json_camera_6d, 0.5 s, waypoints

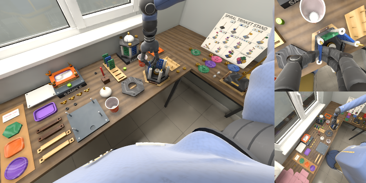R 89 -202 750, 10 54 84, 98 -18 -1, 3, tips 0 -12 176, 15 13 178, -15 13 178. Base. Camera 649, 0 -56 -83
{"arm": {"position": [0.089, -0.202, 0.750], "rotation": [-0.144, -0.826, 0.545, 0.984, -0.176, -0.006], "gripper": 0.003, "thumb": [0.000, -0.012, 0.176], "index": [0.015, 0.013, 0.178], "middle": [-0.015, 0.013, 0.178]}, "base": [0.000, 0.000, 0.000]}

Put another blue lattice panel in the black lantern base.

{"arm": {"position": [0.089, -0.198, 0.756], "rotation": [-0.144, -0.826, 0.545, 0.984, -0.176, -0.007], "gripper": 0.000, "thumb": [0.000, 0.002, 0.170], "index": [0.015, 0.001, 0.173], "middle": [-0.015, 0.001, 0.173]}, "base": [0.000, 0.000, 0.000]}
